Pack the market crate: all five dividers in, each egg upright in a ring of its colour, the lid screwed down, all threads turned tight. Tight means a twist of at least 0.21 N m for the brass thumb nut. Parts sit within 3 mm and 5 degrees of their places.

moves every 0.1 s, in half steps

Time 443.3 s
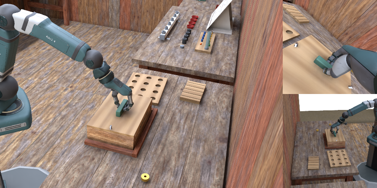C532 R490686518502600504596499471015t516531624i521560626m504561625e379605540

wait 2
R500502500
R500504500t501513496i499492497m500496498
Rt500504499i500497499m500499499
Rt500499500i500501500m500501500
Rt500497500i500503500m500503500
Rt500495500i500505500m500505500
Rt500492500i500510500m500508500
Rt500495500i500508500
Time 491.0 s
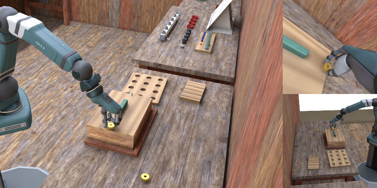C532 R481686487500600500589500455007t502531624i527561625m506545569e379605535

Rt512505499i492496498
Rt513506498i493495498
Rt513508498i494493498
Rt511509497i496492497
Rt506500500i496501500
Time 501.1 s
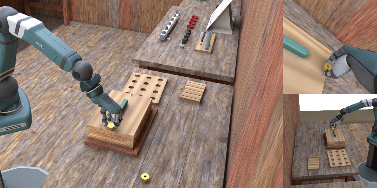C532 R481687487500600500589500455013t512527625i517566626m506545569e379605535

Rt506500500i496501500
Rt504497500i499503500
Rt502495500i499505500
Rt498496499i501504499
Rt490499500i508501500
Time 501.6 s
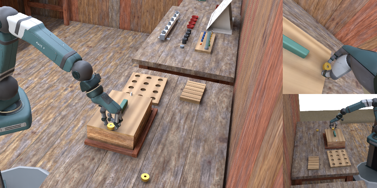C532 R481687487500600500589500455020t516522624i516570625m506545569e379605535

Rt484504500i515496500
Rt483508500i516492500
Rt489509499i510491499
Rt499510499i502491499
Rt506510499i496491498
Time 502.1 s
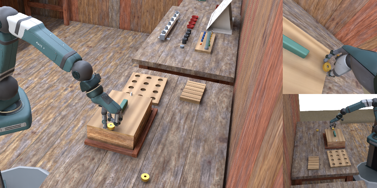C532 R481687487500600500589500455005t499532624i532560625m506545569e379605535

Rt508510499i494491498
Rt508506500i495494498
Rt508505500i495495499
Rt509505499i494496498
R500502500t511504499i494496498
Rt512505499i493496498
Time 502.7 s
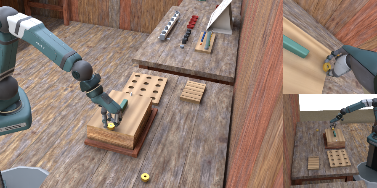C532 R481687487500600500589500455007t502531624i526562625m506545569e379605535

Rt513506499i493495498
Rt513507498i492494498
Rt512508498i494493498
hold
Rt505499500i498502500
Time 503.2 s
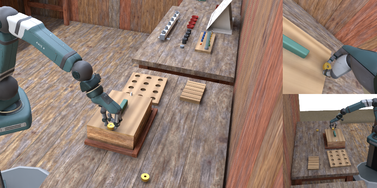C532 R481687487500600500589500455013t515527625i516566626m506545569e379605535

R500500500t503496500i499505500
Rt500495500
Rt494497500i505503500
Rt486502500i512498500
Rt482507500i516494500
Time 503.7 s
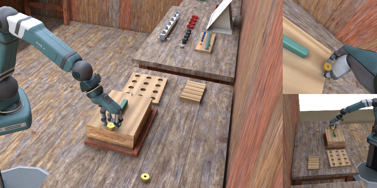C532 R481687487500600500589500455020t511523625i520570626m506545569e379605535

Rt486509499i513491499
Rt495509499i506491499
Rt503510499i498491498
Rt508510499i494490498
Rt508507500i494493499
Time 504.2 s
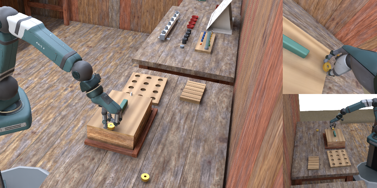C532 R481687487500600500589500455004t500533624i531559625m506545569e379605535

Rt508505500i495495499
Rt509505500i495495498
Rt510505499i494496498
Rt512505498i493496497
Rt513506498i492496497
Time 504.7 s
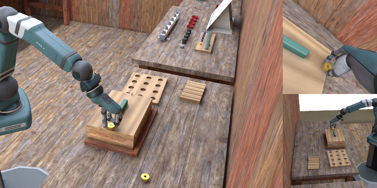C532 R481687488500600500589500455009t503529624i525562625m506545569e379605535

Rt513507498i492494498
Rt512509498i494493498
Rt510510497i496492498
Rt505500500i497501500
Rt503497500i498504500
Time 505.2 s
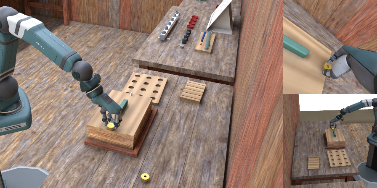C532 R481687487500600500589500455014t516526625i515566625m506545569e379605535

R500500500t501496500i499505500
Rt497497500i503504500
Rt489500500i510500500
Rt484505500i516495500
Rt483509500i515492500
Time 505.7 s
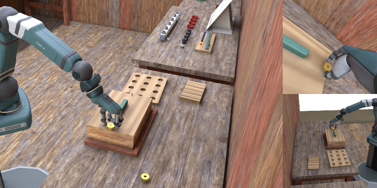C532 R481687487500600500589500455018t507523625i524569626m506545569e379605535

Rt491509499i508492499
Rt500510499i500491499
Rt507510499i495490498
Rt508509499i494491498
Rt508505500i496495499
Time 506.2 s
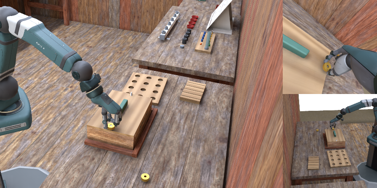C532 R481687487500600500589500455003t500534624i530558625m506545569e379605535

Rt509504500i496496498
Rt510504499i495496498
Rt511504499i493497498
Rt512505498i493496498
Rt512506498i492496498
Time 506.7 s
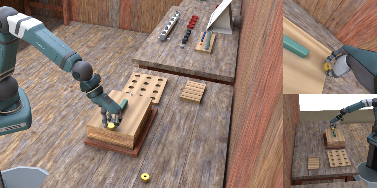C532 R481687487500600500589500455010t506529624i524562625m506545569e379605535

Rt512508498i493494498
Rt511509498
hold
Rt504498500i498503500
Rt503495500i499506500
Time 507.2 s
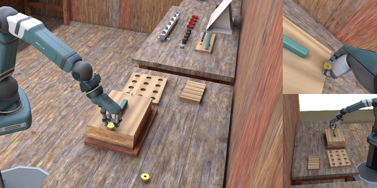C532 R481687487500600500589500455013t515526625i515565625m506545569e379605535

Rt500495500i500506500
Rt493498500i507503500
Rt485503500i513497500
Rt482507500i516493500
Rt488509500i512491500
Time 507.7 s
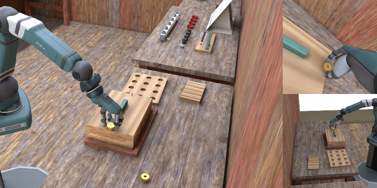C532 R481687487500600500589500455016t503525625i528568626m506545569e379605535

Rt497509499i504491499
Rt505511499i497490498
Rt508510499i494490498
Rt508506500i495494499
Rt508505500i495496499
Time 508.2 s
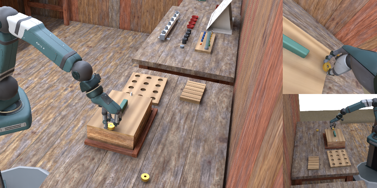C532 R481687487500600500589500455003t500534624i530558625m506545569e379605535

Rt509504499i495496498
Rt510504499i494497498
Rt511505498i493497497
Rt512506498i492496498
Rt513507498i493495498
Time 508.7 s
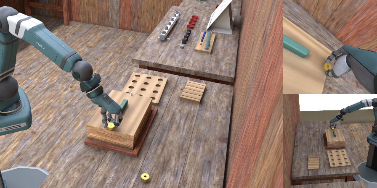C532 R481687488500600500589500455010t506529624i522563625m506545569e379605535

Rt513508498i494494498
hold
Rt506499500i497502500
Rt504496500i498505500
Rt502495500i498506500
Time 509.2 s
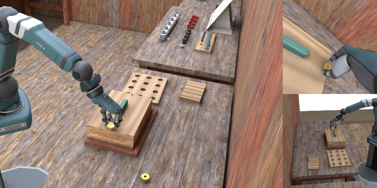C532 R481687488500600500589500455015t516525625i515567625m506545569e379605535

Rt496497500i504504500
Rt488501500i511500500
Rt483506500i516494500
Rt484508500i514492500
Rt493509499i507491499
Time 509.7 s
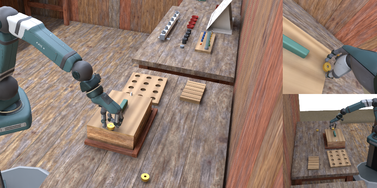C532 R481687487500600500589500455014t500527625i530566626m506545569e379605535

Rt502510499i499491499
Rt508511499i495490498
Rt509506500i495493499
Ri496495499
Rt508504499i495496498
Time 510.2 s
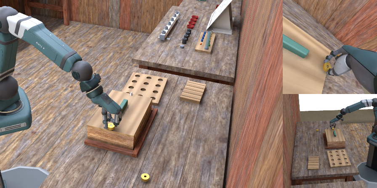C532 R481687487500600500589500455003t501533624i529559625m506545569e379605535

Rt509504499i494496498
Rt511504499i493497498
Rt513504499i493497498
Rt515505499i493496498
Rt515506498i493495498
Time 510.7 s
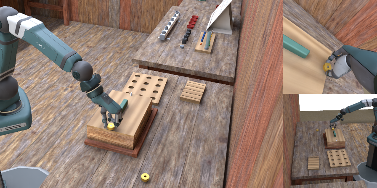C532 R481687488500600500589500455010t506528624i520563625m506545569e379605535

R498500499500502500500t514508498
Rt510508498
Rt508504499i498498499
R498500496t509498500i498504500
Rt508495500i498506500
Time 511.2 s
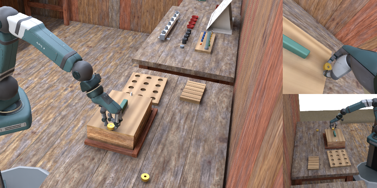C532 R481687488500600500589500455016t515525624i515567625m506545569e379605535

hold
Rt500497500
Ri500501500
Ri501501500
R500500500500500500500i500501500
Rt499501500m500499504
Rm500499505
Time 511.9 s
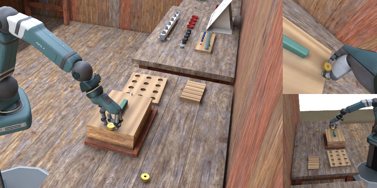C532 R481687487500600500589500455021t516522624i515571625m506544571e379605535

Rt499500500i500501500m500500502
R500490500m500500502
R500476500
R500470500
R500474500
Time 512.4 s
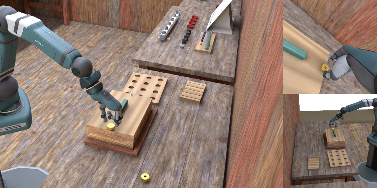C532 R481682487500600500589500455021t515522624i515572625m506544574e378605535

R500484500
hold
R500498500
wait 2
Rt500498501i500503501m500500502
Rt500489502i500510502m499502516
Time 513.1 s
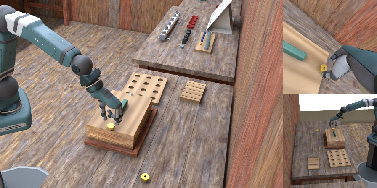C532 R481681487500600500589500455023t515520624i515574626m506543575e378605536

Rt500480502i501522501m498519539
Rt500476500i502525499m496543547
Rt500477497i503520497m498552533
Rt500484497i505511498m500539513
Ri504505499
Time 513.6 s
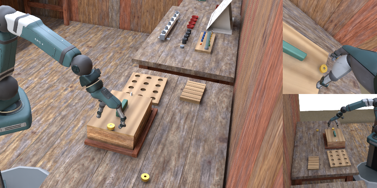C532 R481681487500600500589500455094t515489623i519602625m504596626e378605536

Rm501513500
Ri501503499m500509500
R500500500499498502500t500508502i501491501m500490500
R500500500494492501500t500516501i500486501m500489499
R501500503492488502500t500515501i500486500m500490499
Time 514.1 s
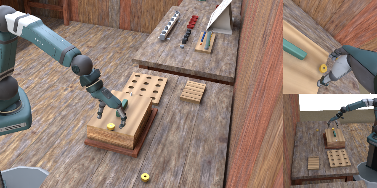C532 R481681487500600497591499458079t515499625i521593626m504593625e378605536

R501500503491484503500t500511500i500490500m500489500
R501502503488484504500t500511500i500489500m500488500
R501502503488482504500t500512500i500488500m500488500
R499502504488482504500t500511500i500489500m500488500
R499502504488484504500t500510500i500495500m500495500
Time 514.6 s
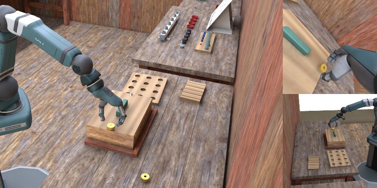C532 R481681488497599486596499473046t515515625i521577625m504577625e377604536

R501502503488484504500t500502500i500495500m500495500
R501500503488482504500t500503500m500497500
R499502504488482504500t500500499i500498500m500499500
R499502504489484502500t500506499i500496499m500498499
R501504503489486502500t500501500i500499500m500499500
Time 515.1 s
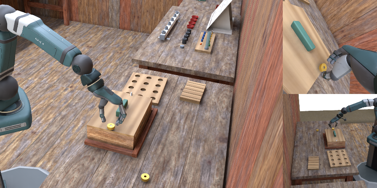C532 R481682488497597475599500488037t515521624i521572625m504573625e377604537

R502508501t500504500i500497500m500498500
R499512502497496501500t500500501i500501500m500500501
R499512502i500501500
R500512500t500499500
R500512500
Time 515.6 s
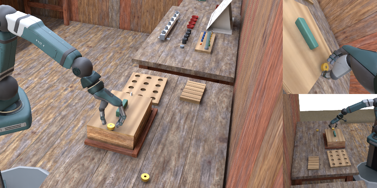C532 R481685488498596473600500491036t515521625i521573625m504573626e377604537

R500512500
R500512500
R500510500
R500506500
R500502500
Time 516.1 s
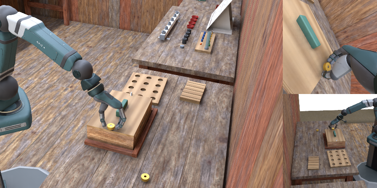C532 R481687488498596473600500491037t515521624i521573625m504573626e378605536

hold
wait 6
Rt500505500i500495500m500494499
hold
Rt500505500i500495500m500494500
Rt500504500i500495500m500495500
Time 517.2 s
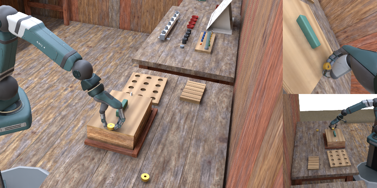C532 R481687488498596473600500491026t515526624i521567625m504567625e378605536

Rt500504500i500495500m500495500
Rt500499500i500498500m500499500
Rt500506499i500497499m500498499
Rt501514496i500492497m500496498
Rt502522493i500487496m500493497
hold
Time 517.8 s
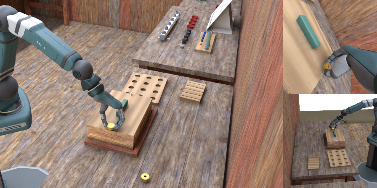C532 R481687488498596473600500491022t515528624i522565625m504565625e378605536

Rt501516495i499490497
R500500500502502501500t501513496i499491497m500494498
R501500498507508500500
R499500497510514499500i499491498
R499498497514520497500m501495499
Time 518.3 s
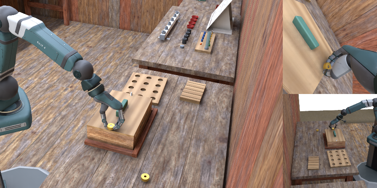C532 R481687488496598478599500484022t514528624i521565625m504564625e379605536

R501498496517524497500
R501498496519528496500t503516496i499490497m501495498
R499498494521530494500t505518495i499489497m500494498
R497498493520532492500t506521494i499488496m500493497
R497498493520532492500t507521494
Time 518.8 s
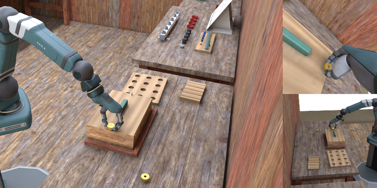C532 R481687488499600497591500459021t511528624i521563625m504564625e379605535

R497498493520532492500t509521494
R497498493519532489500
R496498492518532488500
R494500494516530487500t512521494
R494500494516528487500
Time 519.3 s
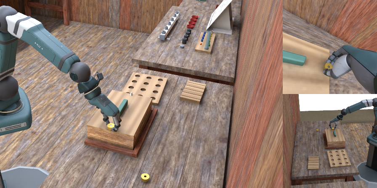C532 R482687488511599513576500435019t515529624i521562625m504565625e378605535

R493500493515526488500
R494500494512522489500t505519494m500491497
R494500494508516491500
R494500494506510494500
hold
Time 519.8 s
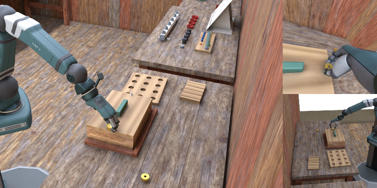C532 R481687488521596519566500425019t515529624i521562625m504566625e376604536

hold
hold
hold
R500500500500500500500
hold
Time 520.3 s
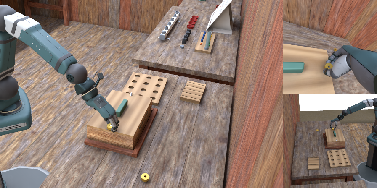C532 R482687488521596519566500425019t515529624i521562625m504566625e376604536

hold
hold
Rt504512497i500494498m500494498
Rt501502500i500499500m500499500
Rt500498500i500502500m500502500
